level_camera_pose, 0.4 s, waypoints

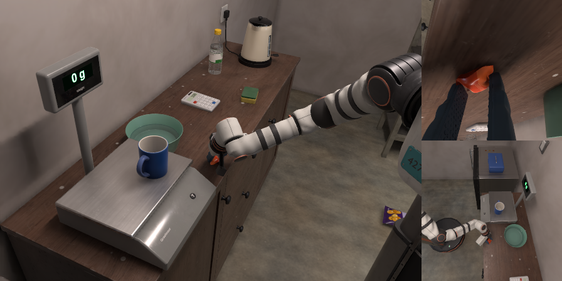R 50 759 939, -20 86 46, -92 0 -39, 32. Camera 780, 4 59 81, 100 -6 0
R513690485480586546408500461032

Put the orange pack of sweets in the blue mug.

R513690485480586547408500461010
